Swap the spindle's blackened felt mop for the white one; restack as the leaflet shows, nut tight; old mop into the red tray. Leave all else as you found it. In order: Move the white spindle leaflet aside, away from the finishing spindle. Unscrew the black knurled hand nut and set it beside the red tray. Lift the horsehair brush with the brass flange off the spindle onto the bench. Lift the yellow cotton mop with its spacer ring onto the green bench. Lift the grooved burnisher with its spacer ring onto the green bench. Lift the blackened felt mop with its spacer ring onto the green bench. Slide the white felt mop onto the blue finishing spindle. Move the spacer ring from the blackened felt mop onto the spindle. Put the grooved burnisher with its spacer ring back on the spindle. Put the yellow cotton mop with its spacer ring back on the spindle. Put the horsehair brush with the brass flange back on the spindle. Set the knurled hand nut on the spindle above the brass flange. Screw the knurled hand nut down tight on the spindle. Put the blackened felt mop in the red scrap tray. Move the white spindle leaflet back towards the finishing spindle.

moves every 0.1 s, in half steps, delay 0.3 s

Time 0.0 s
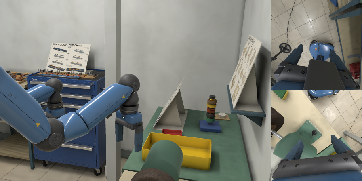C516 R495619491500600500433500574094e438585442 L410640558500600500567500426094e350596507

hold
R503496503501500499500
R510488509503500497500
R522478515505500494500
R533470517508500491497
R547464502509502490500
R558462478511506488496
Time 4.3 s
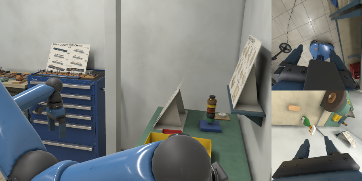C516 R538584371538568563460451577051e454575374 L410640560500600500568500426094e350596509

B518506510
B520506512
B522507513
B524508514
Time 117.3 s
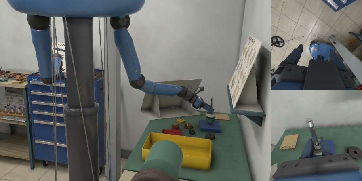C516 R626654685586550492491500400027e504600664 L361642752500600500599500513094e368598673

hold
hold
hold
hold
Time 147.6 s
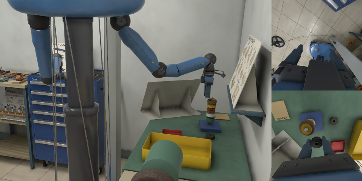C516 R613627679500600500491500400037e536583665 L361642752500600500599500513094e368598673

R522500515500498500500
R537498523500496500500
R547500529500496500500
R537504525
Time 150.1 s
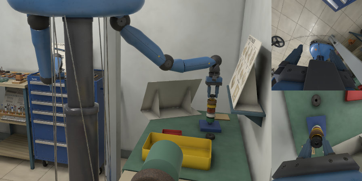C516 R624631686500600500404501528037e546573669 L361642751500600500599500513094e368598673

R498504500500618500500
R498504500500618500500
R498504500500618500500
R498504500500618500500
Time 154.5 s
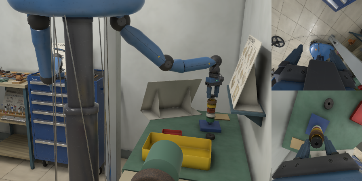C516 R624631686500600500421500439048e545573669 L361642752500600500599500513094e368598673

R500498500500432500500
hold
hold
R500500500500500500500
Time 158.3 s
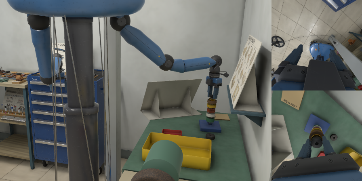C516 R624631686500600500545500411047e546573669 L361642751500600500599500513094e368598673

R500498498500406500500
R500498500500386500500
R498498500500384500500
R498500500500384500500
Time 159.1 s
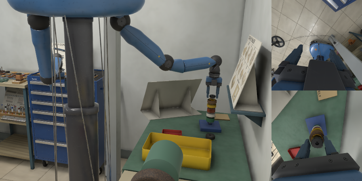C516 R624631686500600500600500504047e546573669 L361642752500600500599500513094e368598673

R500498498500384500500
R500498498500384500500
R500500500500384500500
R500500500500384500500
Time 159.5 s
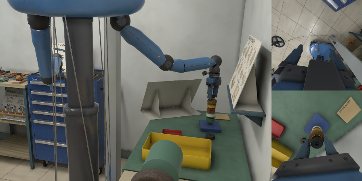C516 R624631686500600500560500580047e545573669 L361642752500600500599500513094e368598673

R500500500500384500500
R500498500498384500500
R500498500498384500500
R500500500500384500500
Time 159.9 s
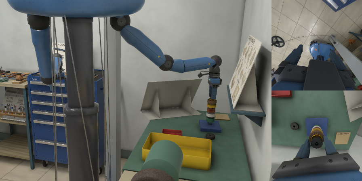C516 R624631685500600500487500599047e545573669 L361642752500600500599500513094e368598673

R500500500500384500500
R500500500500384500500
R498500500500384500500
R500498498500384500500
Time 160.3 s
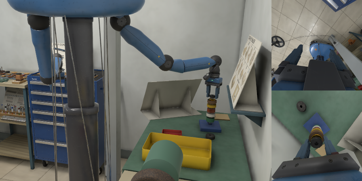C516 R624631686501600500410501543047e545573669 L361642752500600500599500513094e368598673

R500498500500384500500
R500498500500384500500
R498500500500384500500
R500500500500384500500
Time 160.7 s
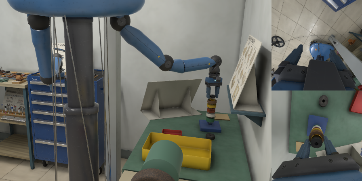C516 R624631685500600500409500458047e545573669 L361642752500600500599500513094e368598673

R500500500500392500481
R500500500500432498500
R500500500500476500500
R500500500500496500500
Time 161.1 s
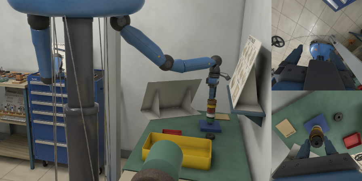C516 R624631686500600500474500403047e546573669 L361642752500600500599500513094e368598673

R500498500
hold
hold
hold
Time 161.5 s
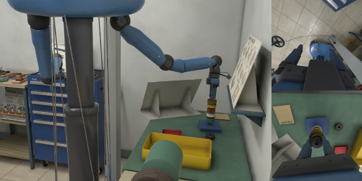C516 R624631685500600500494500400037e546573669 L361642752500600500599500513094e368598673

R500498500500550500500
R500498500500598500500
R500498500500614500500
R500498500500616500500
R500498500500618500500
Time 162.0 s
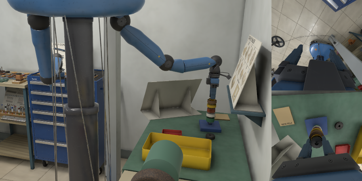C516 R624631685500600500469500405037e546573669 L361642751500600500599500513094e368598673

R498498500500618500500
R498498500500616500500
R498498500500616500500
R498498500500616500500
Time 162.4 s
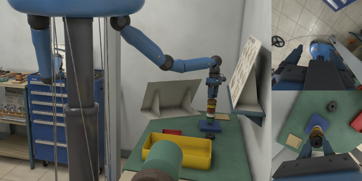C516 R624632686500600500407500464037e545573669 L361642752500600500599500513094e368598673

R498498500500616500500
R498498500500616500500
R498498500500616500500
R498498500500616500500
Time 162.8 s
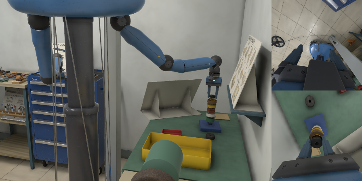C516 R624632686500600500413500549037e545573669 L361642752500600500599500513094e368598673

R498498500500618500500
R498498500500618500500
R498498500500616500500
R498498500500616500500
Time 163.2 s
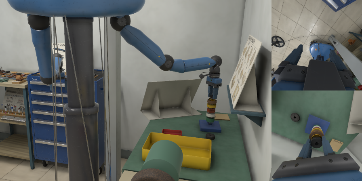C516 R624632685500600500483500598037e546573669 L361642752500600500599500513094e368598673

R498498500500616500500
R498498502500616500500
R498498502500616500500
R498498502500616500500
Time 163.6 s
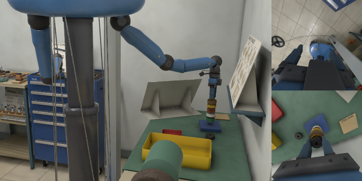C516 R624632685500600500557500582037e546573669 L361642752500600500599500513094e368598673

R498498502500616500500
R498498502500616500500
R498498502500616500500
R498498502500616500500
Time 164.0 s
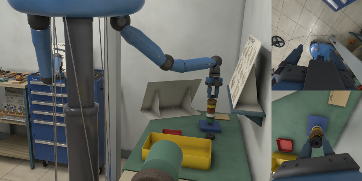C516 R624632685500600500600500497037e546573669 L361642751500600500599500513094e368598673

R498498502500608500511
R498498502500568500500
R500498502500524500500
R500498500
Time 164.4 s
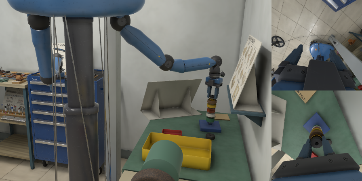C516 R624632685500600500562500421037e546573669 L361642751500600500599500513094e368598673

R500500498500492500500
R500500498500450500500
R500500498500406500500
R500500500500388500500
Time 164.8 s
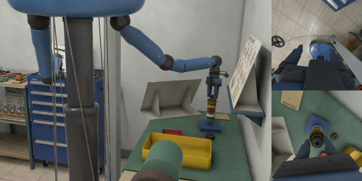C516 R624632686500600500546500411048e546573669 L361642752500600500599500513094e368598673

R498500500500386500500
R498498500500384500500
R500498500500384500500
R500500500500384500500
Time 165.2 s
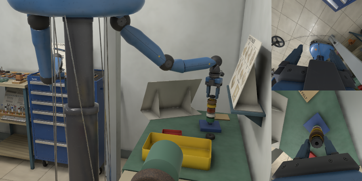C516 R624632686500600500592500460048e546573669 L361642751500600500599500513094e368598673

R500500500500384500500
R500500500500384500500
R500498500500384500500
R500500498500384500500
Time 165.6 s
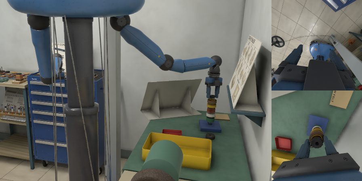C516 R624632686500600500589500546048e546573669 L361642752500600500599500513094e368598673

R500500498500384500500
R500500500500384500500
R500498500500384500500
R500498500500382500500
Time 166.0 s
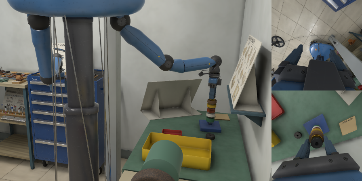C516 R624632685500600500521500598048e545573669 L361642752500600500599500513094e368598673

R500500500498382500500
R500500500498384500500
R498500500500384500500
R500498500500384500500
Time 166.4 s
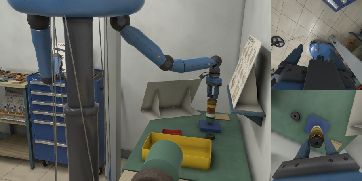C516 R624632686500600500446500584048e545573669 L361642752500600500599500513094e368598673

R500498500500384500500
R500498500500384500500
R500500498500384500500
R500500500500384500500
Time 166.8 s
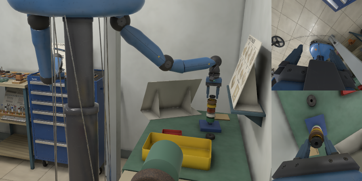C516 R624632686501600500400501501048e545573669 L361642752500600500599500513094e368598673

R500500500500384500500
R498500500500384500500
R498500500500392500481
R500500500500432500500
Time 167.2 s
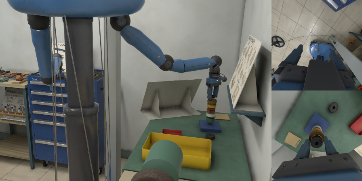C516 R624632686500600500436500423048e546573669 L361642752500600500599500513094e368598673

hold
hold
hold
hold
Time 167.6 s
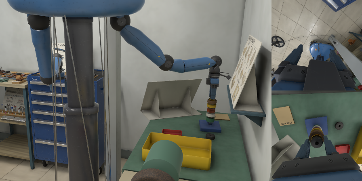C516 R624632686500600500493500400048e546573669 L361642752500600500599500513094e368598673

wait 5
R498498502
hold
hold
hold
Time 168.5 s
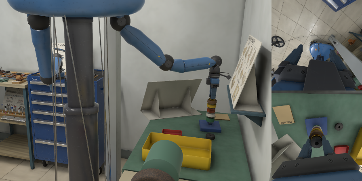C516 R624632685500600500494500400037e546573669 L361642751500600500599500513094e368598673

R500498502500548500500
R500500502500598500500
R500500502500616500500
R498500502500618500500
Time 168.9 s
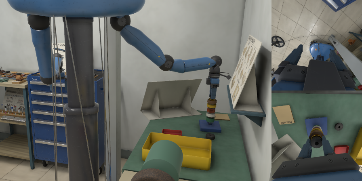C516 R624632685500600500494500400037e546573669 L361642751500600500599500513094e368598673

R498498502500616500500
R498498502500616500500
R498498502500618500500
R498498500500618500500
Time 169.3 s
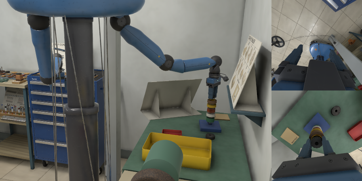C516 R624632686500600500417500444037e545573669 L361642751500600500599500513094e368598673

R498498500500618500500
R498498502500618500500
R498498502500618500500
R498498502500618500500
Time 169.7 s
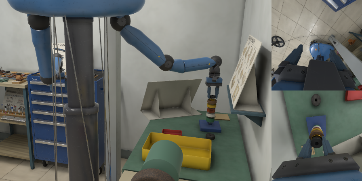C516 R624632686500600500401500517037e545573669 L361642751500600500599500513094e368598673

R498498502500618500500
R496498501500618500500
R496498501500618500500
R496498501500618500500
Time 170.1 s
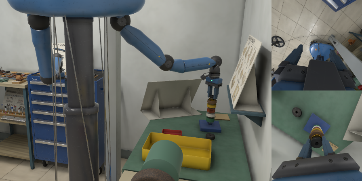C516 R624632685500600500461500592037e546573669 L361642751500600500599500513094e368598673

R496498501500616500500
R496498501500616500500
R496498501500618500500
R498498502500618500500
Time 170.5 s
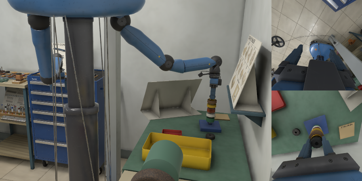C516 R624632685500600500547500588037e546573669 L361642751500600500599500513094e368598673

R498498502500618500500
R497498504500618500500
R497498504500618500500
R497498504502618500500
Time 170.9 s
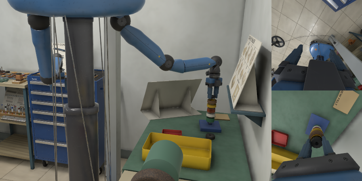C516 R624632685500600500595500531037e546573669 L361642751500600500599500513094e368598673

R497498504502618500500
R498498502500610500510
R498498502500568500500
R498498502500524500500
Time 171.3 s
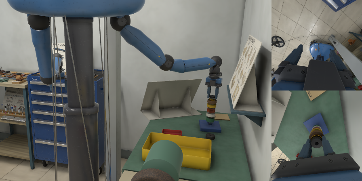C516 R624632685500600500577500437037e546573669 L361642751500600500599500513094e368598673

hold
R500500500500494500500
R500500500500454500500
R500500500500412500500
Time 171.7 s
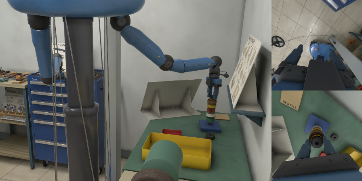C516 R624632686500600500545500411047e545573669 L361642751500600500599500513094e368598673

R500500498500394500500
R500500498500390500500
R500498500500390500500
R500498500500390500500
